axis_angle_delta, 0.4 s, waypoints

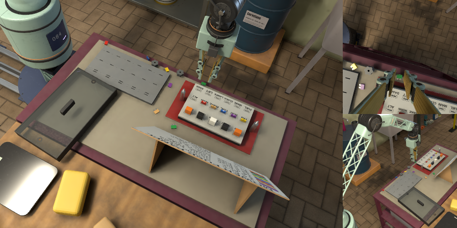R 904 -18 918, 0 0 -100, 99 15 0, 26. Base. Camera 1022 -716 1800, -16 47 -87, 89 44 8

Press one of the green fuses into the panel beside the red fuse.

position: 0.0 0.0 -2.1
base: 0.0 0.0 0.0
